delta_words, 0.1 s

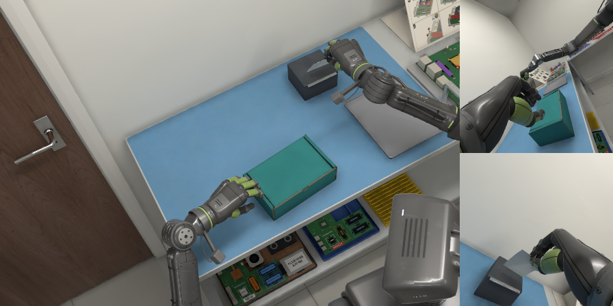R 129 1174 1072, -29 74 61, -32 -68 66, 0, tips 16 42 124, 21 53 125, 5 52 125, -13 48 121, -28 51 110. L -98 1209 652, 49 77 41, -59 64 -49, 21, tips 15 -29 124, 21 -65 125, 4 -64 125, -12 -65 122, -27 -67 109. Base. Camera 2231, -11 83 55, 99 13 0

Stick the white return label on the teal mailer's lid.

R right 0 tipaway 0t501509497i499494497m500496498r500500500l500500500 L right 0 close 1t500500501i500500500m500500500r500500500l500500500 B500500500
